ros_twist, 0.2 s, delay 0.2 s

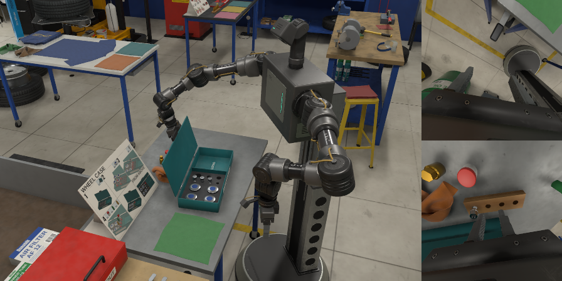R 506 -419 930, -31 14 -94, -40 -92 0, 30. L 329 450 1072, 0 0 -100, -26 -97 0, 79. Base. Camera 773 1464 2168, -19 -82 -54, -97 24 -2

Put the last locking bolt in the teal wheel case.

right_twist: {linear: {x: 0.016, y: 0.047, z: -0.007}, angular: {x: 0.00, y: 0.00, z: -0.03}}
right_gripper: {position: 0.030}
left_twist: {linear: {x: 0.000, y: 0.000, z: 0.000}, angular: {x: 0.00, y: 0.00, z: 0.00}}
left_gripper: {position: 0.079}
cmd_vel: {linear: {x: 0.000, y: 0.000}, angular: {z: 0.00}}
